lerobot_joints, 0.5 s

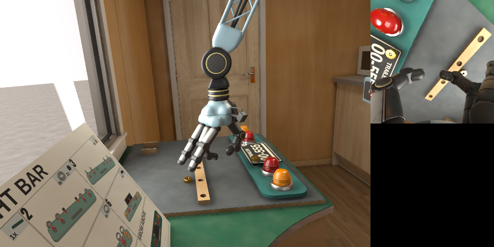R joints -17 36 -7 116 9 28 -39, 628 117 74, 0 0 -100, 73 68 0, 32, tips 0 -29 157, 30 124 157, 0 26 160, -30 122 159. Torso joints 592. Base. Camera 550 847 381, 24 -94 -26, -97 -22 -9
{"j1.pos": -17.3, "j2.pos": 36.5, "j3.pos": -6.9, "j4.pos": 116.3, "j5.pos": 9.0, "j6.pos": 27.8, "j7.pos": -39.3, "grip.pos": 21, "thumb_x.pos": 0.0, "thumb_y.pos": -29.1, "thumb_z.pos": 157.3, "index_x.pos": 30.3, "index_y.pos": 124.1, "index_z.pos": 157.2, "middle_x.pos": 0.0, "middle_y.pos": 26.5, "middle_z.pos": 159.9, "ring_x.pos": -30.3, "ring_y.pos": 122.4, "ring_z.pos": 159.1, "t1.pos": 591.6, "forward.pos": 0.0, "left.pos": 0.0, "turn_left.pos": 0.0}

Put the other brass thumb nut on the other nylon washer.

{"j1.pos": -11.5, "j2.pos": 40.4, "j3.pos": 1.8, "j4.pos": 107.0, "j5.pos": -1.4, "j6.pos": 32.1, "j7.pos": -61.6, "grip.pos": 21, "thumb_x.pos": 0.0, "thumb_y.pos": -29.2, "thumb_z.pos": 157.4, "index_x.pos": 30.3, "index_y.pos": 123.6, "index_z.pos": 157.4, "middle_x.pos": 0.0, "middle_y.pos": 26.1, "middle_z.pos": 159.7, "ring_x.pos": -30.3, "ring_y.pos": 124.9, "ring_z.pos": 157.3, "t1.pos": 591.6, "forward.pos": 0.0, "left.pos": 0.0, "turn_left.pos": 0.0}
